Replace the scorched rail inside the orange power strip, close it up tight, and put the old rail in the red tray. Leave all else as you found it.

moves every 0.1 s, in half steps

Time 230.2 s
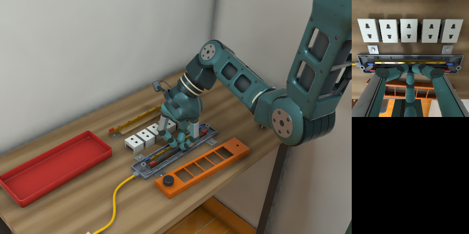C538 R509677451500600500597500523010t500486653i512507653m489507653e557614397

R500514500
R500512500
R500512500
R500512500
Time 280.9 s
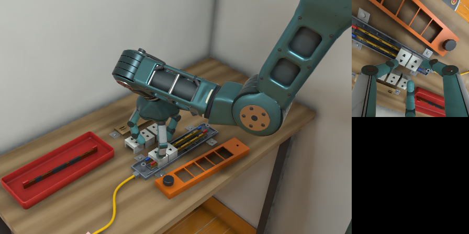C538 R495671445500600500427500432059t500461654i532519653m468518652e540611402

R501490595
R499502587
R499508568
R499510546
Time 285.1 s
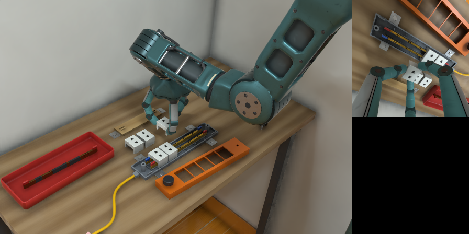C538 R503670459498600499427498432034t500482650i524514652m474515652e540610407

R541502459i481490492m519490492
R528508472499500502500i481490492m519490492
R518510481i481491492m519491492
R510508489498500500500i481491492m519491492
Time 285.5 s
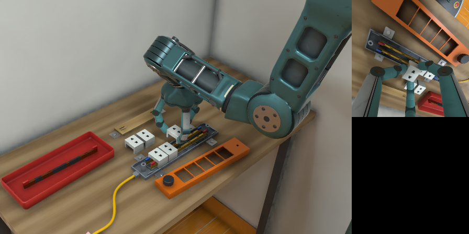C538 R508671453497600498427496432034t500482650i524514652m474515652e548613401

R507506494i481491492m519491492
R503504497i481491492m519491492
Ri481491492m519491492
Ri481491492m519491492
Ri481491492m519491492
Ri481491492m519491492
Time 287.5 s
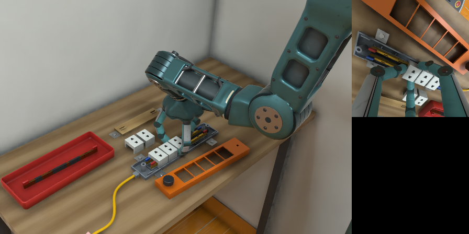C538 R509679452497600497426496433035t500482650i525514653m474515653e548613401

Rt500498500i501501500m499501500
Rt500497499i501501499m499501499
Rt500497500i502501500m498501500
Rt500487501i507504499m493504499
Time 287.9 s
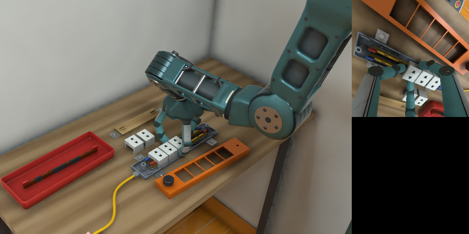C538 R509679452497600497426496433041t500478650i527516653m471517652e548613401

Rt500486502i507504500m492505500
Rt500488502i504503500m495503500
Rt500494501m500500501
R500496500t500497501m503498500
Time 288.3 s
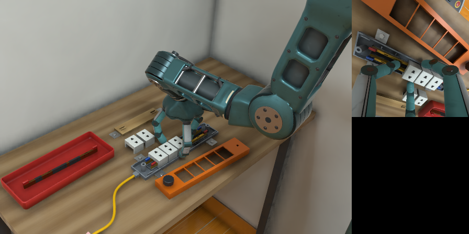C538 R509679452497600497426496433058t500465652i532519653m466520653e548613401

R500486500
R500478500
R500472500
R492476494
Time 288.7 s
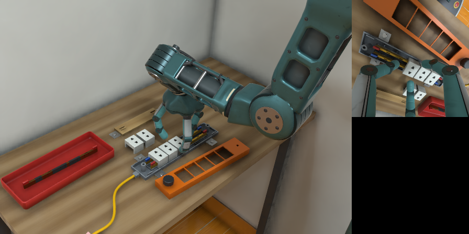C538 R509674452497600497426496433057t500463653i532519653m468518652e549613400

R476484479501500498500
R463494470505498497500
R461502467505498495500
R470512472
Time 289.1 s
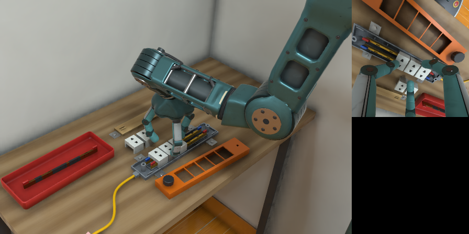C538 R502673446500600500427500432057t500463653i532519653m468518652e546613400

R484520486
R497524495500500500500
R500528500
R500532498t500499501
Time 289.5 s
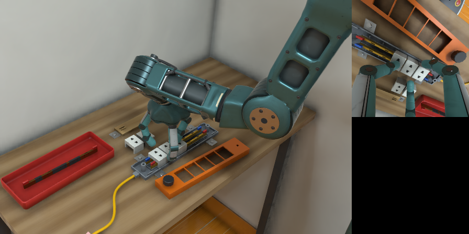C538 R501676446501600502426502432056t500465651i532519653m468518652e544612400

Rt500498502
Rt500497502
Rt500497503
hold
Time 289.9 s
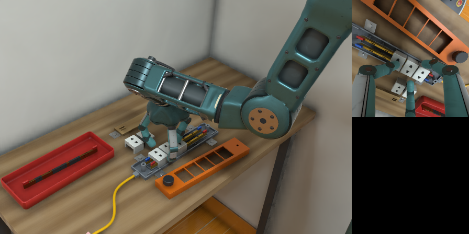C538 R501676446502600503426504433056t500465651i532519653m468518652e544612400

R500514498t500497503
R500490498t500496503
R494476508t500497503
R482468525t500499501
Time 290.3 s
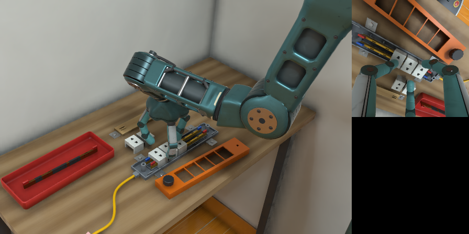C538 R500673446501600501427501432059t500461654i532519653m468518652e544612400

R469474541t500502499
R461486549
R460496552
R464504544
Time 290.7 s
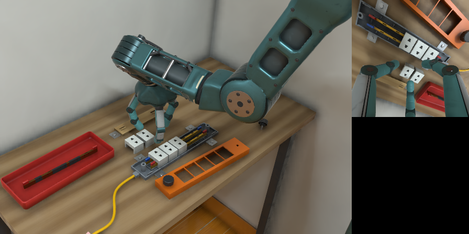C538 R492670456500600500427500432057t500463653i532519653m468518652e535609407

R473508532
R484508519
R490506511
R496506507
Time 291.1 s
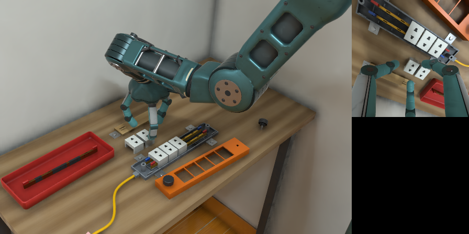C538 R489672460500600500427500432057t500463653i532519653m468518652e531606411

hold
hold
hold
hold
R500500500
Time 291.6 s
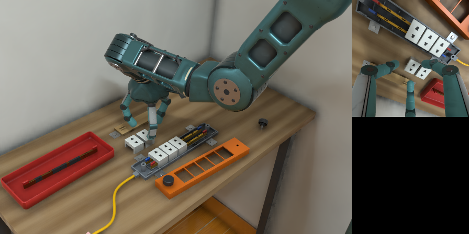C538 R489672460500600500427500432057t500463653i532519653m468518652e530606411

R500504500
R498522500
R498538499
R498538499
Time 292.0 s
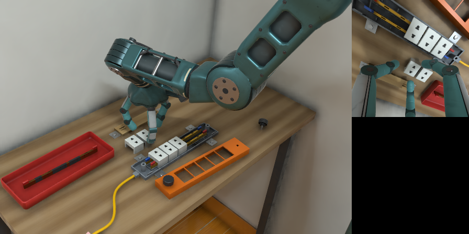C538 R489676460500600500427500432057t500463653i532519653m468518652e529606412

R498526500
R500512500
R500504500
hold
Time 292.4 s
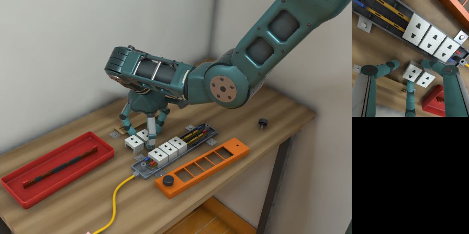C538 R489680460500600500427500432057t500463653i532519653m468518652e529605412

hold
Rt500507500i495497500m504497500
Rt500512500i490494500m509495500
Rt500513500i489494500m510494500
Rt500513499i489494499m510494500
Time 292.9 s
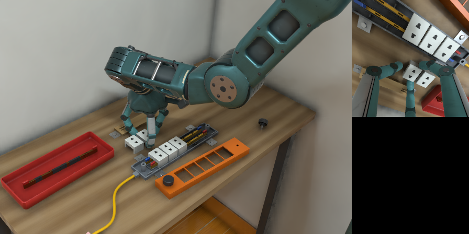C538 R489680460500600500427500432041t500473653i526515653m474515653e529605412

Rt500506499i498499499m502499499
Rt500502498i493496497m506497497
Rt500504497i487493494m512493494
Rt500508495i482489491m518490492
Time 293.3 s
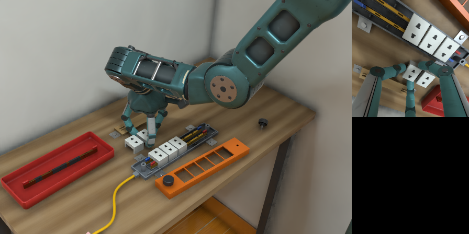C538 R489680460500600500427500432036t500480651i525515653m474515652e529605412

hold
hold
R500498500t500504498
R500496500
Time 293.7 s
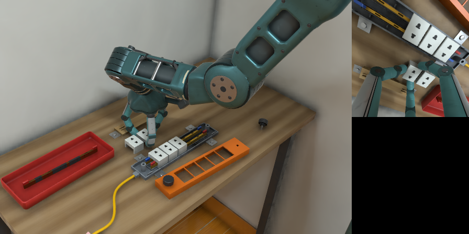C538 R489680460500600500427500432033t500482649i525514652m475515652e529605412

R500490500
R500482500
R500472500
R500466500m518490492
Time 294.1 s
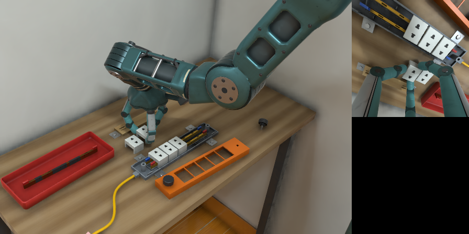C538 R489676460500600500427500432034t500482649i525514652m475515652e529606412

R515466500m518490492
R541470498498500500500m518490492
R569478495497500503500i483491493m517491493
R591486491i483491493m517491493
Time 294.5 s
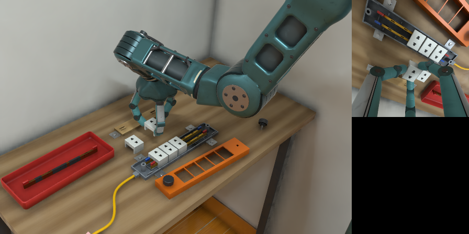C538 R496670460499600499427499432034t500482649i525514652m475515652e536609409

R593496493497500503500i483491492m518491492
R577504495i482491492m518491492
R553508497499500502500i482491492m518491492
R534510497i482491493m517491493
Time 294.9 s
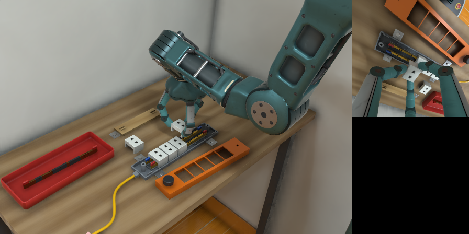C538 R512670458497600497427496432033t500482649i525514652m475515652e548613402

R520510499t500504499i482491493m517491493
R512508499i482492493m518491493
Ri482491492m518491492
Ri482491492m518491492
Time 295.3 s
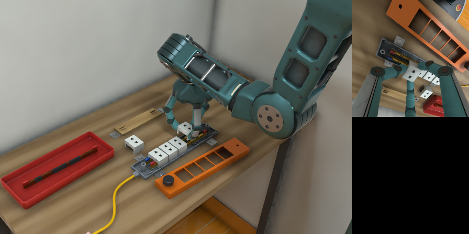C538 R515672458497600497427496432034t500482650i525514652m475515652e550613401

R500500500t500504498i482492492m518491492
Ri482492492m518491492
Ri482492492m518491492
R502506500i482492492m518491492
R502514500500502500500i482492492m518492492
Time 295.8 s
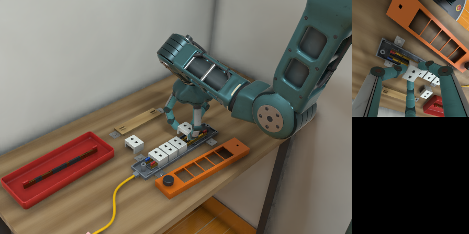C538 R515672458497600498427496432034t500482650i525514652m475515652e550613401

R501524498i482492492m518492492
R500528498i482492492m518492492
R498528500i482492492m518492492
R498522500i482492492m518492492
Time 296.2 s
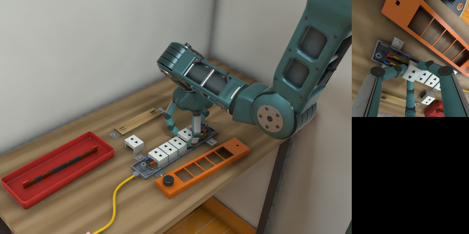C538 R515677458497600497426496433033t500482650i525514652m475515652e550613401

R500514500i482492492m518492492
Ri482492492m518492492
R500502500i482492492m518492492
Ri482492492m518492492
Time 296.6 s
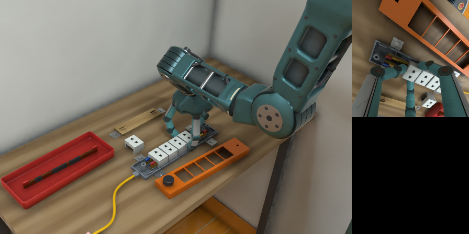C538 R515679458497600498426496433033t500482650i525514652m475515652e550613401

Ri482492492m518492492
Rt500502499i490496497m509496497
Rt500500501i499500500m501500500
Rt500499500i501500500m499500500
Rt500498500i501501500m499501500
Rt500497500i501501500m499501500
Rt500497500i502501500m498501500
Rt500487502i507504500m492504500
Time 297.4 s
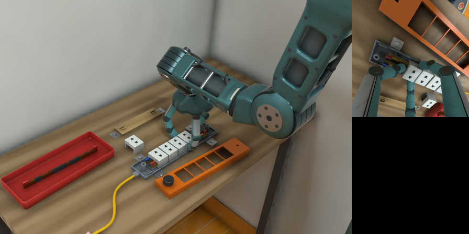C538 R515679458497600497426496433041t500478650i528516653m472516652e550613401

Rt500486502i508504500
Rt500488502i505503500m495503500
Rt500494501i500500499m499500500
Rt500497500i498499500m502499500
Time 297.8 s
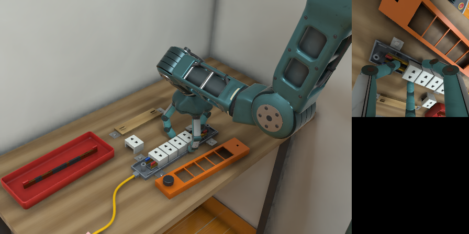C538 R515679458497600498426496433058t500465652i533519652m466520652e550613401

Rt500498500
R500494500
R500486500
R500478500
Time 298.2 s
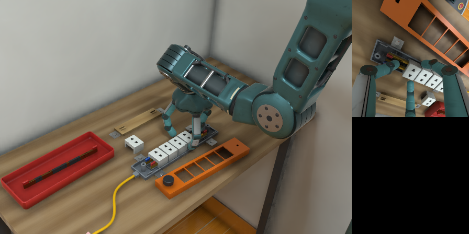C538 R515677458497600498426496433057t500463652i532518653m468519652e550613401

R502474500
R492476492
R478484479501500498500
R465492470503498495500
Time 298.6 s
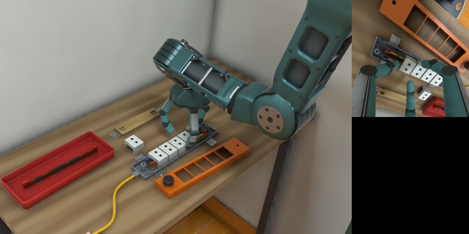C538 R512673455498600498426497432057t500463652i532518653m468519652e550613401

R461500467503498495500
R468510473503498497500
R484520486
R497526495500500500500
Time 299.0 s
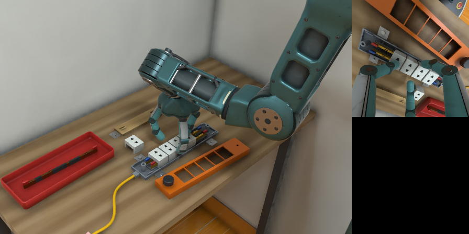C538 R507675451500600501427501432056t500464652i532518653m468519652e548613400

R502528500
R500532498
hold
Rt500497503
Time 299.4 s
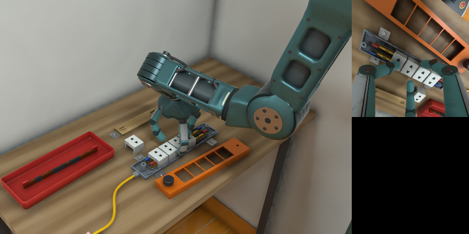C538 R507676451502600503427503432056t500465650i532518653m468519652e547612401

Rt500496504
hold
R500514498
R500492498t500496504
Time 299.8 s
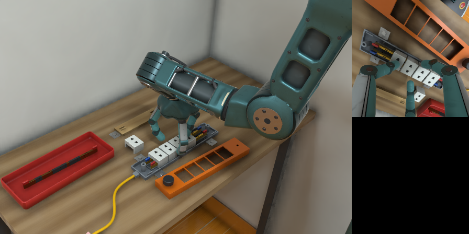C538 R507675451502600503427503432056t500464653i532518653m468519652e546613400

R486476502t500496503
R462468506
R436472508t500501498
R418484509t500502498
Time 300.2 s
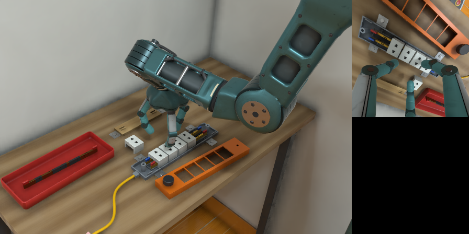C538 R498670452500600500427500432058t500461654i532518653m468519652e542612403

R414496512t500502498
R426504511
R448508507
R468508504
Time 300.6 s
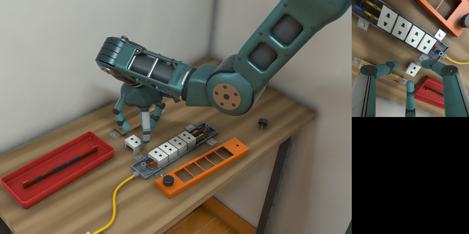C538 R484671454500600500427500432057t500463653i532518653m468519652e529606409

R480508503
R488506501
hold
R498502500
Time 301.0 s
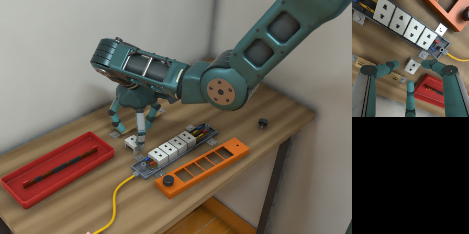C538 R482672454500600500427500432057t500463653i532518653m468519652e526605410

hold
hold
hold
R500500500
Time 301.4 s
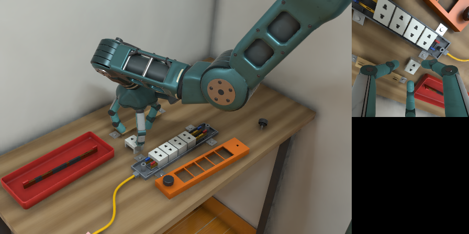C538 R482672454500600500427500432057t500463653i532518653m468519652e526605410

R500504500
R498520500
R498538499
R498538499
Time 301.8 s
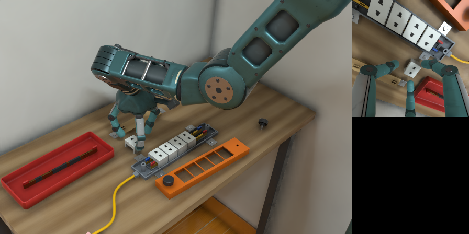C538 R482677454500600500427500432057t500463653i532518653m468519652e525604410

R498528499
R498514500500502500500
hold
hold
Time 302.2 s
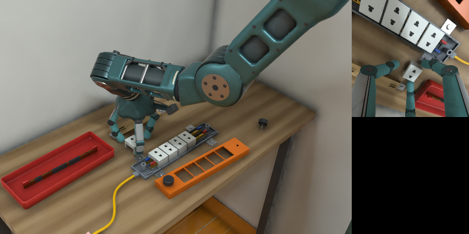C538 R482680454500600500426500432057t500463653i532518653m468519652e524603411

hold
Rt500506500i495497500m505497500
Rt500511500i490494500m510494500
Rt500512500i489494500m510494500
Rt500512500i489494500m510494500
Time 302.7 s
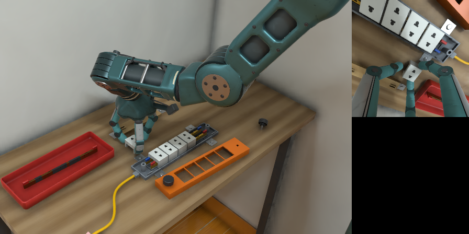C538 R482680454500600500426500432041t500474653i526515654m474515653e524604411

Rt500512500i500500499m499500500
Rt500501499i494497497m505497498
Rt500501497i489493494m511494495
Rt500504495i482490492m517490492
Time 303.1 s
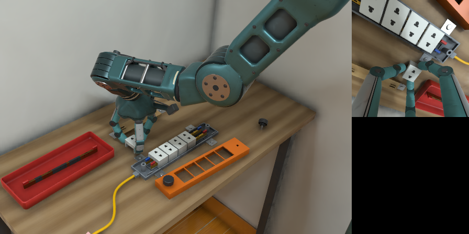C538 R482680454500600500426500432036t500479651i525514653m474515653e524604411

Rt500508495i481489491m519489491
hold
Rt500504499i481489492
hold
